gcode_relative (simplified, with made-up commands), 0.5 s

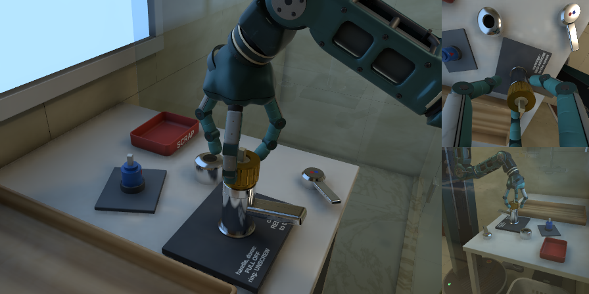R 358 111 131, -1 1 -100, -98 -20 0, 65, tips 0 -36 152, 33 19 152, -42 24 153. Base. Camera -2 442 434, 66 -55 -51, -63 -78 4

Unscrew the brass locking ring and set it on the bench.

G91 G1 X-15.4 Y16.5 Z-1.4 A0.0 B0.0 C0.0 S56.5
M100 (index) 2.4 0.5 0.8
M100 (middle) 1.1 -0.6 -0.2
M100 (base) 0.1 0.0 0.0
